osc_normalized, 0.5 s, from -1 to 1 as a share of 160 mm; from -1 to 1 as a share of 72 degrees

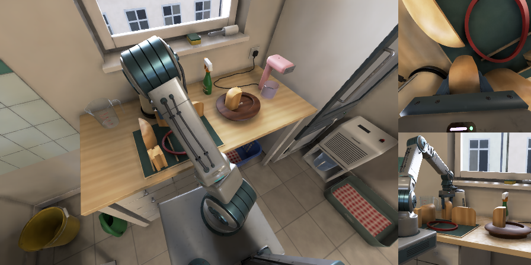R 592 90 116, 0 -1 -100, -93 38 0, 53. Base. Head -22 53. Camera -7 123 696, 56 -23 -80, -37 -93 0

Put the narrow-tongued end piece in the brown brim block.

[-0.014, -0.180, 0.665, 0.000, -0.001, 0.030, 0.22, 0.000, 0.000, 0.000, 0.000, 0.000]
